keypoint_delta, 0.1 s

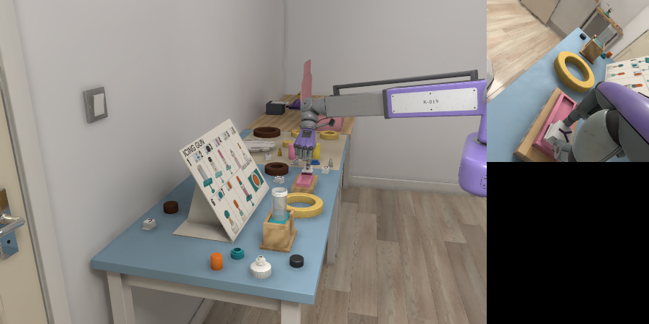R 239 522 1515, -1 100 0, -31 -1 -95, 3, tips 15 31 121, 16 67 123, 7 32 70, -8 28 64, -17 31 56. Base. Camera 597, -1 32 95, 100 2 0

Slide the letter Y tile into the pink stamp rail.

R497501501504500494507500503t501514495i501485497m500500500r500500499l500500501 B500500500
